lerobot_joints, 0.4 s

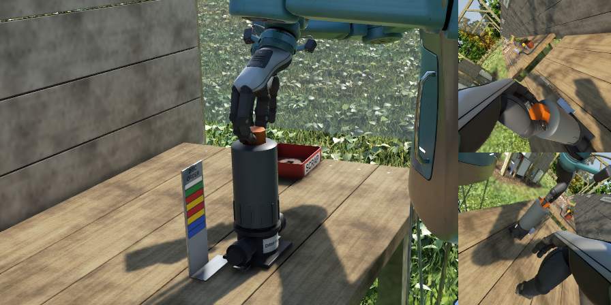R joints 49 64 -45 112 96 -68 -40, 423 -248 175, 0 0 -100, 25 97 0, 69, tips 15 4 125, 21 88 125, 4 89 125. L joints 103 -5 -100 94 85 -114 161, 410 2 225, 0 0 -100, -41 -91 0, 33, tips 16 -23 124, 20 -72 125, 4 -71 125. Torso joints 321. Base. Camera 264 1024 509, 17 -94 -30, -98 -17 -5
{"right_j1.pos": 49.0, "right_j2.pos": 64.5, "right_j3.pos": -45.0, "right_j4.pos": 111.8, "right_j5.pos": 95.8, "right_j6.pos": -67.6, "right_j7.pos": -40.2, "right_grip.pos": 72, "right_thumb_x.pos": 15.2, "right_thumb_y.pos": 4.5, "right_thumb_z.pos": 124.7, "right_index_x.pos": 21.5, "right_index_y.pos": 88.4, "right_index_z.pos": 125.3, "right_middle_x.pos": 4.3, "right_middle_y.pos": 88.8, "right_middle_z.pos": 125.2, "left_j1.pos": 103.3, "left_j2.pos": -4.6, "left_j3.pos": -100.2, "left_j4.pos": 93.8, "left_j5.pos": 84.5, "left_j6.pos": -114.4, "left_j7.pos": 161.4, "left_grip.pos": 34, "left_thumb_x.pos": 15.9, "left_thumb_y.pos": -23.1, "left_thumb_z.pos": 124.3, "left_index_x.pos": 20.3, "left_index_y.pos": -71.8, "left_index_z.pos": 125.0, "left_middle_x.pos": 3.8, "left_middle_y.pos": -70.6, "left_middle_z.pos": 124.6, "t1.pos": 321.3, "forward.pos": 0.0, "left.pos": 0.0, "turn_left.pos": 0.0}

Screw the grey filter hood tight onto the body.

{"right_j1.pos": 48.8, "right_j2.pos": 64.2, "right_j3.pos": -45.2, "right_j4.pos": 111.4, "right_j5.pos": 95.5, "right_j6.pos": -67.4, "right_j7.pos": -40.4, "right_grip.pos": 72, "right_thumb_x.pos": 14.5, "right_thumb_y.pos": 5.0, "right_thumb_z.pos": 124.7, "right_index_x.pos": 21.4, "right_index_y.pos": 88.6, "right_index_z.pos": 125.3, "right_middle_x.pos": 4.6, "right_middle_y.pos": 88.6, "right_middle_z.pos": 125.1, "left_j1.pos": 106.0, "left_j2.pos": 8.5, "left_j3.pos": -102.7, "left_j4.pos": 117.6, "left_j5.pos": 62.3, "left_j6.pos": -96.7, "left_j7.pos": 124.8, "left_grip.pos": 19, "left_thumb_x.pos": 19.5, "left_thumb_y.pos": -61.0, "left_thumb_z.pos": 109.0, "left_index_x.pos": 19.9, "left_index_y.pos": -46.0, "left_index_z.pos": 116.0, "left_middle_x.pos": 4.7, "left_middle_y.pos": -58.1, "left_middle_z.pos": 120.5, "t1.pos": 323.6, "forward.pos": 0.0, "left.pos": 0.0, "turn_left.pos": 0.0}
